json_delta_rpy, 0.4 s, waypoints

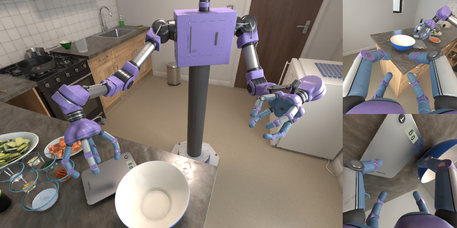R 753 -547 1022, 51 27 -81, 76 31 58, 130, tips 0 -75 179, 74 0 179, 0 75 179, -75 0 179. L 718 82 1129, 40 -87 -28, -50 -47 73, 74, tips 0 47 179, 46 0 179, 0 -46 179, -46 0 179. Camera 1195 -276 1579, -79 4 -61, 8 100 -4

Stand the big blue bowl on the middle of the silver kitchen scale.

{"right": {"position": {"x": 37.3, "y": -24.8, "z": 6.9}, "rotation": {"roll": -1.9, "pitch": -8.4, "yaw": 5.6}, "thumb": {"thumb_x": 0.0, "thumb_y": -0.5, "thumb_z": -0.3}, "index": {"index_x": 0.1, "index_y": 0.0, "index_z": -0.1}, "middle": {"middle_x": 0.0, "middle_y": 0.5, "middle_z": -0.1}, "ring": {"ring_x": 0.4, "ring_y": 0.0, "ring_z": 0.3}}, "left": {"position": {"x": -0.1, "y": 0.0, "z": 0.1}, "thumb": {"thumb_x": 0.0, "thumb_y": 0.4, "thumb_z": 0.2}, "index": {"index_x": 0.4, "index_y": 0.0, "index_z": 0.1}, "middle": {"middle_x": 0.0, "middle_y": -0.3, "middle_z": 0.1}, "ring": {"ring_x": -0.4, "ring_y": 0.0, "ring_z": 0.1}}}
